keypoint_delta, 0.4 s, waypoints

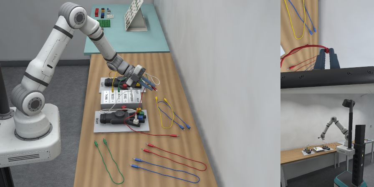R 69 850 1509, 84 46 -29, 52 -83 20, 10. Base. Camera 1051, 1 51 86, 100 -1 0

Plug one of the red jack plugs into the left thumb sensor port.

R468492581499497494482513468 B500500500
